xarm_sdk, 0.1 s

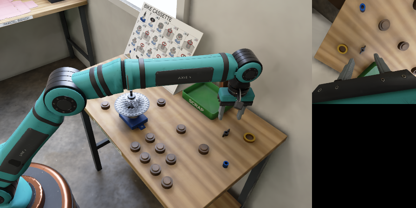R 769 -599 106, 0 1 -100, -70 71 1, 58. Base. Camera 97 -847 789, 54 49 -69, 68 -73 0
arm.set_servo_cartesian([768.6, -599.0, 105.5, 179.7, 0.2, -135.6])
arm.set_gripper_position(447)
base.move(0.0, 0.0, 0.0)

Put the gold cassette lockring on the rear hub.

arm.set_servo_cartesian([797.4, -647.4, 68.4, 179.9, 0.1, -135.6])
base.move(0.1, 0.0, 0.0)
